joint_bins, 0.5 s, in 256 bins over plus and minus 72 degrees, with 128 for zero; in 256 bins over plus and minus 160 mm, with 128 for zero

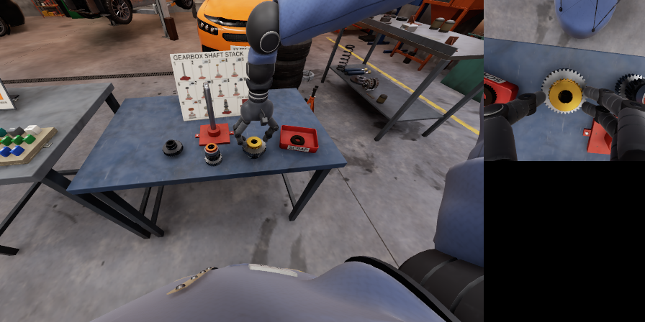R joints 123 30 -116 126 -67 19 87, 601 -89 82, 0 0 -100, -10 99 0, 65, tips 0 -44 172, 15 43 173, -15 43 173. Torso joints 495. Base. Camera 132 -9 525, 63 -4 -77, -6 -100 0

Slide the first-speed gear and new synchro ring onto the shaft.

134 133 131 136 130 120 134 186 128 109 132 128 148 132 128 148 132 128 128 128 128
